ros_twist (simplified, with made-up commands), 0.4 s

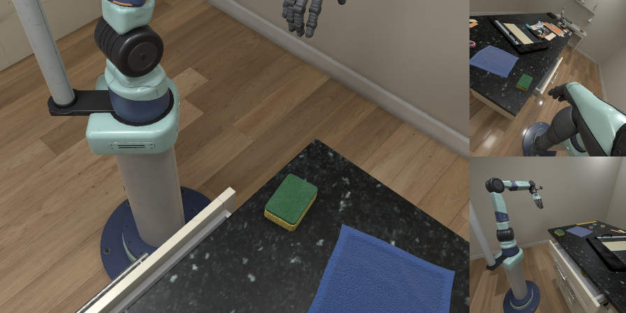R 411 -141 1159, 12 -10 -99, -65 -76 0, 96, tips 15 -12 123, 21 106 124, 4 106 125, -13 107 122, -28 104 102. Camera 229 -856 1691, 2 60 -80, 100 -2 1

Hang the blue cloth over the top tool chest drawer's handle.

twist: {linear: {x: 0.000, y: 0.000, z: 0.000}, angular: {x: 0.00, y: 0.00, z: 0.00}}
gripper: {position: 0.086}
thumb: {thumb_x: 0.000, thumb_y: 0.000, thumb_z: 0.000}
index: {index_x: -0.010, index_y: 0.000, index_z: 0.000}
middle: {middle_x: 0.000, middle_y: -0.111, middle_z: -0.038}
ring: {ring_x: 0.000, ring_y: -0.105, ring_z: -0.015}
little: {little_x: 0.005, little_y: -0.060, little_z: 0.018}
